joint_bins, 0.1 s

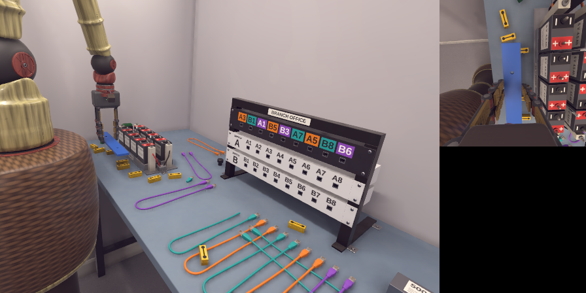R joints -31 2 38 118 0 22 -48, 356 198 114, 0 0 -100, 98 -19 0, 41. Torso joints 316. Base. Camera -89 -748 440, 73 60 -33, 65 -75 9

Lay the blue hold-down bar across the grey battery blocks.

132 133 123 119 128 138 124 55 128 128 128 128
